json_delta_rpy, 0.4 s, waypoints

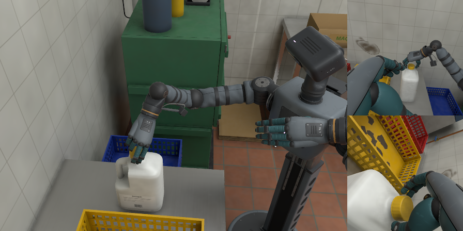R 595 -277 265, 29 -28 -91, 70 71 0, 54, tips 15 12 125, 24 82 126, 7 82 125, -10 41 66, -21 39 60. L 343 60 472, -15 -73 -66, -87 41 -26, 96, tips 15 12 123, 21 -106 124, 4 -106 125, -13 -107 122, -28 -104 102. Camera 976 388 1073, -48 -59 -65, -77 64 -1

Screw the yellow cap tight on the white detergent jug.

{"right": {"position": {"x": 0.5, "y": -0.7, "z": 0.4}, "rotation": {"roll": 0.1, "pitch": -0.1, "yaw": 17.4}, "grip": 0.28, "thumb": {"thumb_x": 0.0, "thumb_y": 13.9, "thumb_z": 0.0}, "index": {"index_x": 0.0, "index_y": -14.2, "index_z": 0.0}, "middle": {"middle_x": -0.7, "middle_y": -14.4, "middle_z": 0.0}, "ring": {"ring_x": 0.0, "ring_y": 0.1, "ring_z": -0.5}, "little": {"little_x": 0.5, "little_y": 0.1, "little_z": -0.6}}, "left": {"position": {"x": 0.2, "y": -0.3, "z": -0.1}}}
